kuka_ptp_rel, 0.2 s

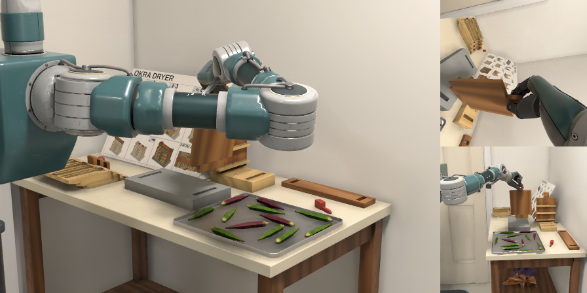R joints 85 57 -77 119 77 -32 -30, 558 -32 1056, 70 21 -68, 0 95 30, 6, tips 17 41 125, 21 62 126, 3 62 126, -10 40 66, -22 39 59. Torso joints 631. Base. Camera -612 -1093 1342, 71 65 -25, 67 -74 0

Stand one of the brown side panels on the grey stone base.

PTP_REL {A1 -2.82, A2 1.49, A3 -0.39, A4 2.13, A5 -4.38, A6 2.20, A7 2.00}
GRIP(0.0)
